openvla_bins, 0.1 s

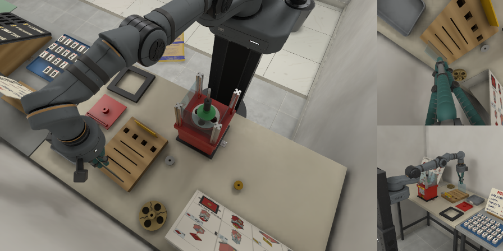R -268 114 626, -7 48 87, 57 -70 43, 7. Base. Camera 754, -1 -41 -91

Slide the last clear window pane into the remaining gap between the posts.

129 124 120 128 128 128 0 128 128 128
